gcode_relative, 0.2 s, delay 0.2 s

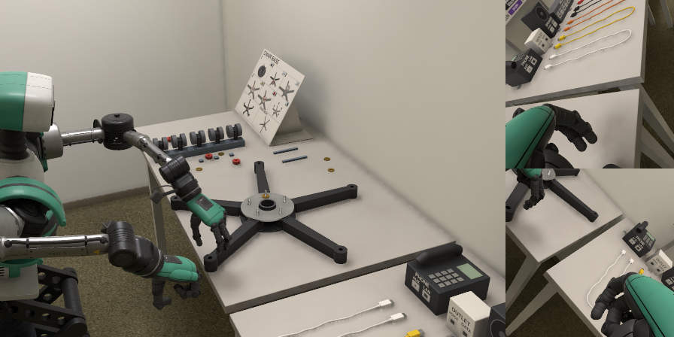R 354 -456 183, 0 0 -100, 96 27 0, 17, tips 16 24 106, 17 69 108, 6 44 75, -10 40 67, -19 34 62. L 510 -153 81, 1 0 -100, -60 80 -1, 52, tips 15 -14 124, 24 -81 125, 6 -80 125, -10 -40 66, -22 -39 60. Base. Camera 182 -1361 954, 31 83 -46, 93 -37 -3

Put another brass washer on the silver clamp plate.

T1 G91 G1 X0.0 Y0.0 Z0.0 A0.0 B0.0 C0.0 S17.2
T2 G91 G1 X1.0 Y4.7 Z-19.7 A0.4 B0.4 C0.0 S51.9
